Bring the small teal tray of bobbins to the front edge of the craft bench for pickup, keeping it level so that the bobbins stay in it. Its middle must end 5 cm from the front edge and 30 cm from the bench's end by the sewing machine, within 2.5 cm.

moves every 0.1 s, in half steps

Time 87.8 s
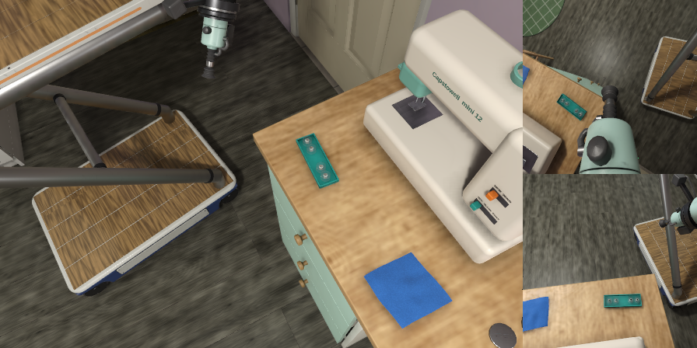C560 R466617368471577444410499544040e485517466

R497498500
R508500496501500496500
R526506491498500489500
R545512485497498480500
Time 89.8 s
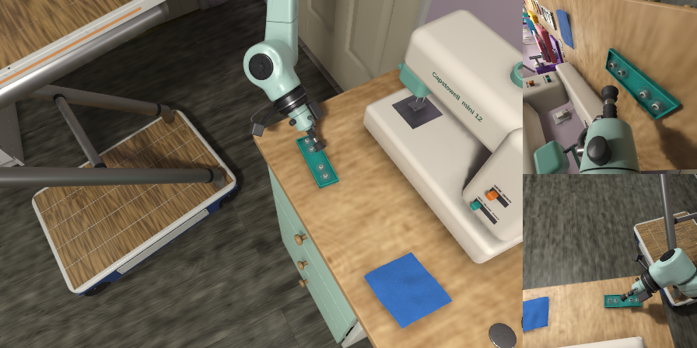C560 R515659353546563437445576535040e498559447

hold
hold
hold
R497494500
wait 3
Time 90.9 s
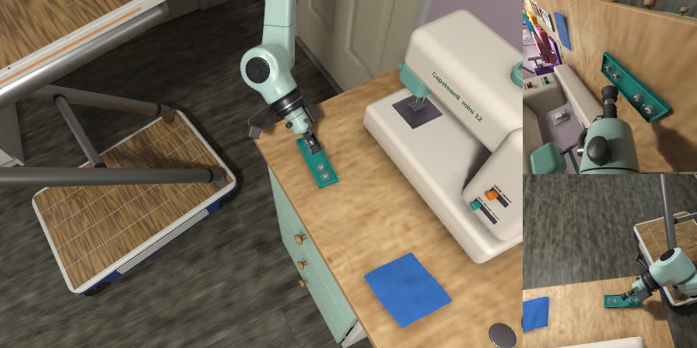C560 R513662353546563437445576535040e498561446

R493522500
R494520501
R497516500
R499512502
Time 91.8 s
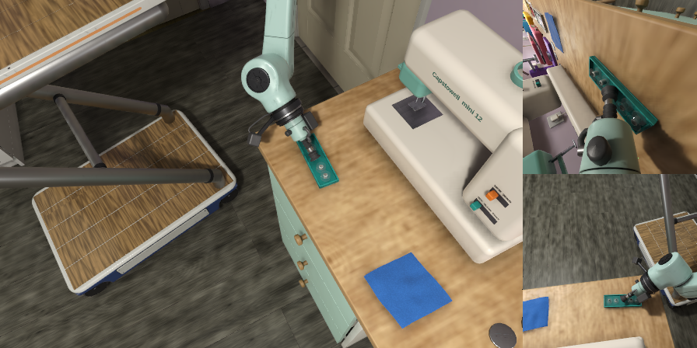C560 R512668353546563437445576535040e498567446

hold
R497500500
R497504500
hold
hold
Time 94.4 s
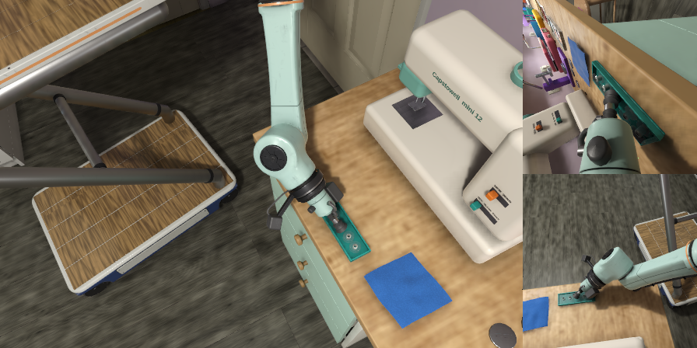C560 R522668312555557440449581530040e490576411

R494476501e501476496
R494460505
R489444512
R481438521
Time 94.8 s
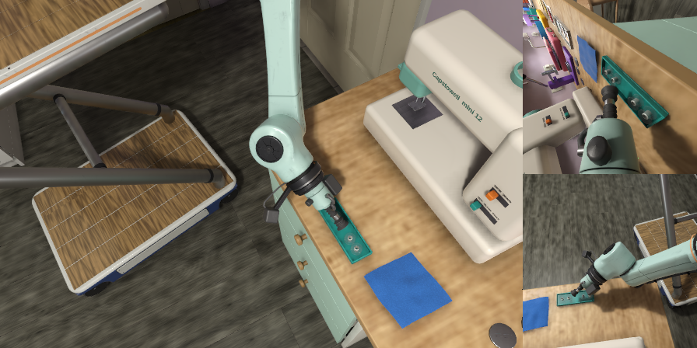C560 R521661313555557439449581530040e491568412

R473438528
R467446533
R467454533
R472466529
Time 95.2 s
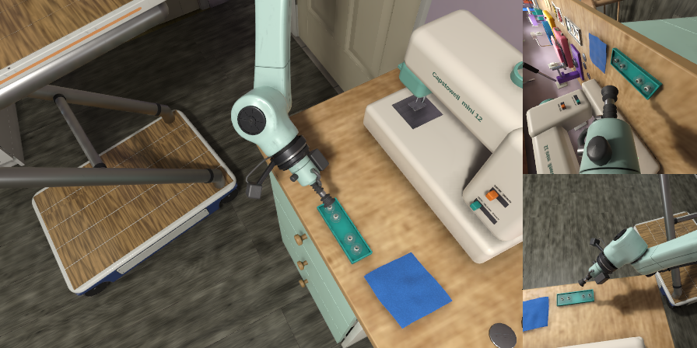C560 R515649320555557439449581529040e492555417

R478476521
R486486512
hold
hold
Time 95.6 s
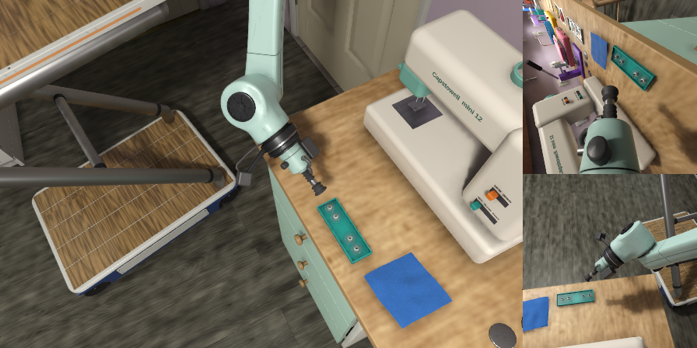C560 R512646323555557439449581529040e493552419

hold
hold
hold
hold
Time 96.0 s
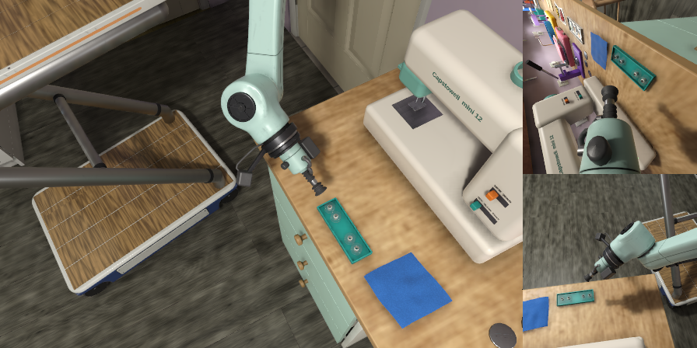C560 R512646323555557439449581529040e493552419

hold
hold
hold
hold
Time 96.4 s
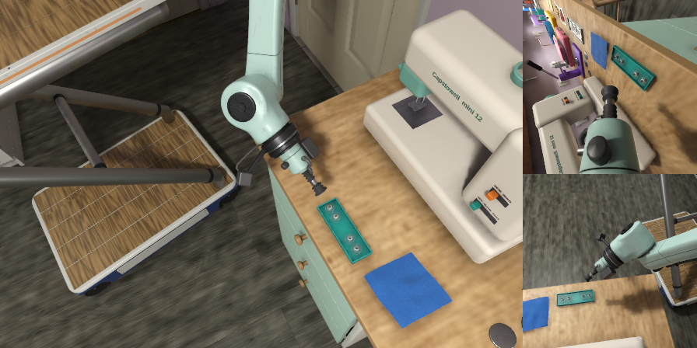C560 R512646323555557439449581529040e493552419

done
